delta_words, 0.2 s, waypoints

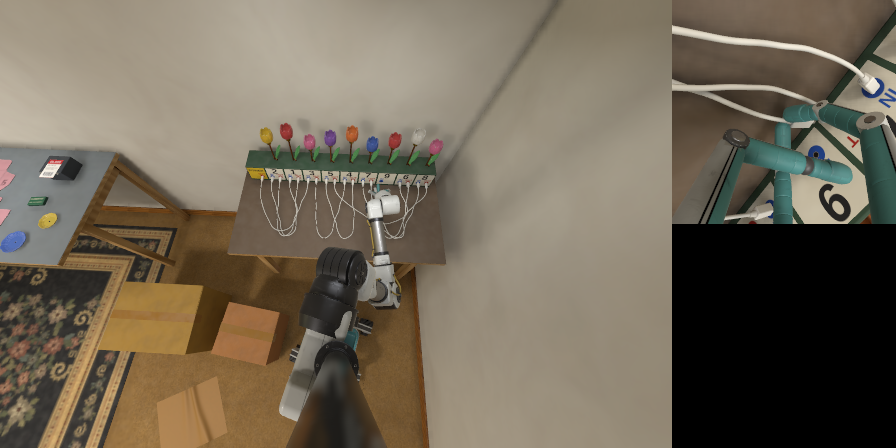R 213 1120 668, -4 77 64, -5 -64 77, 33, tips 0 53 154, 7 2 197, -8 3 198. Base. Head -72 66. Camera 1992, 0 91 40, 100 0 0

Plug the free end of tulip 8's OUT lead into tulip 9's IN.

R right 7 up 35 cw 4 close 15t500500500i490498497m510498496 B500500500
